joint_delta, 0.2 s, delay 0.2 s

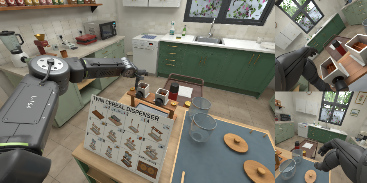R joints 74 67 -41 94 88 -69 35, 574 -331 453, 20 50 -84, 98 -8 19, 26, tips 12 20 104, 20 58 105, 5 59 106, -8 34 55, -18 32 50. L joints 105 41 -122 70 80 -29 37, 718 280 260, 22 -2 -98, -97 10 -22, 81, tips 13 26 94, 17 -105 94, 3 -104 96, -10 -105 92, -24 -101 75. Torso joints 851. Base. Head 25 36. Camera 134 36 657, 73 34 -59, 42 -91 0

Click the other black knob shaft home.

R500500500499500500500500t500499500i500500500m500500500r500500500l500500500 L477494495497474513524500i500500500m500500500r500500500l500500500 B500500500
